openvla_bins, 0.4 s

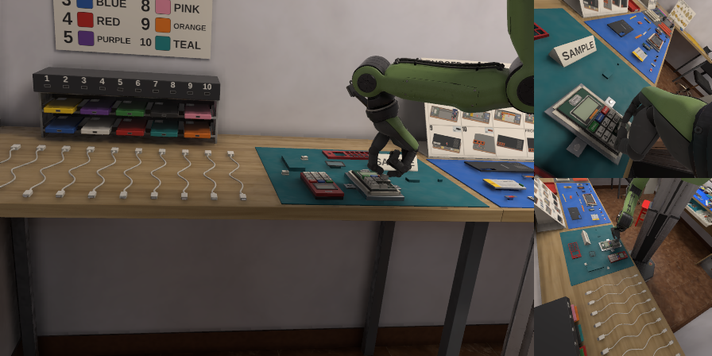R 251 0 1077, -26 94 23, 94 19 28, 4, tips 18 33 106, 18 59 108, 7 45 64, -10 42 58. Base. Camera 355, 7 -95 -31

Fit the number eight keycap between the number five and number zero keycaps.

125 129 126 123 138 127 0 128 128 128 128 128 128 128 128 128 128 128 128 128 128 128
